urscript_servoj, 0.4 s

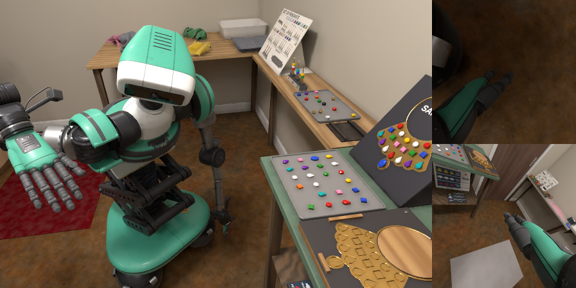R joints 109 135 -31 132 127 -82 12, 342 -377 921, 0 1 -100, 100 0 0, 30, tips 55 104 74, 27 143 97, 5 153 102, -18 145 97, -40 123 85. L joints 38 12 -85 20 7 -32 -80, 276 353 76, 58 54 -61, 71 4 71, 49, tips 68 -88 87, 34 -146 93, 6 -157 97, -23 -148 93, -49 -122 84. Torso joints 10. Base. Camera 942 -469 1334, -59 59 -55, 73 69 -4
servoj([1.8941, 2.3592, -0.5349, 2.3051, 2.2230, -1.4383, 0.2110]) # right
rq_move(177) # right
set_thumb([0.055, 0.104, 0.074]) # right
set_index([0.027, 0.143, 0.097]) # right
set_middle([0.005, 0.153, 0.102]) # right
set_ring([-0.018, 0.145, 0.097]) # right
set_little([-0.040, 0.123, 0.085]) # right
servoj([0.6589, 0.2102, -1.4775, 0.3415, 0.1187, -0.5618, -1.3989]) # left
rq_move(125) # left
set_thumb([0.068, -0.088, 0.087]) # left
set_index([0.034, -0.146, 0.093]) # left
set_middle([0.006, -0.157, 0.097]) # left
set_ring([-0.023, -0.148, 0.093]) # left
set_little([-0.049, -0.122, 0.084]) # left
set_torso([0.010])
set_base([0.000, 0.000, 0.0000])

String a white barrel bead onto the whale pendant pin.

servoj([1.8927, 2.3583, -0.5335, 2.3044, 2.2230, -1.4384, 0.2119]) # right
set_middle([0.005, 0.153, 0.101]) # right
set_ring([-0.018, 0.144, 0.098]) # right
servoj([0.6597, 0.1872, -1.4764, 0.2989, 0.1200, -0.5420, -1.4025]) # left
rq_move(124) # left
set_thumb([0.068, -0.087, 0.087]) # left
set_index([0.034, -0.146, 0.094]) # left
set_ring([-0.024, -0.149, 0.092]) # left
set_little([-0.050, -0.124, 0.082]) # left
